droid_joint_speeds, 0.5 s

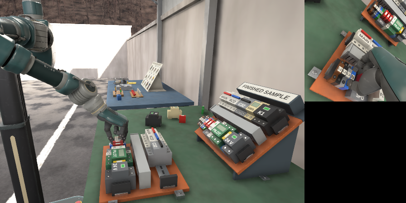R joints 83 107 -124 126 22 -32 67, 324 -402 64, 1 0 -100, 99 -16 1, 10, tips 15 29 124, 15 62 125, 6 45 63, -10 43 56, -22 42 51. Torso joints 804. Base. Camera 208 -1037 390, 36 90 -27, 93 -37 0

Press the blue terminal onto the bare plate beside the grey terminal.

[-0.03, 0.02, 0.08, 0.03, 0.08, -0.03, -0.07, 0.87, -0.002, -0.037, 0.009, -0.005, 0.038, 0.010, 0.000, 0.000, 0.000, 0.000, 0.000, 0.000, 0.000, 0.000, 0.000, 0.001, 0.000, 0.000, 0.000]
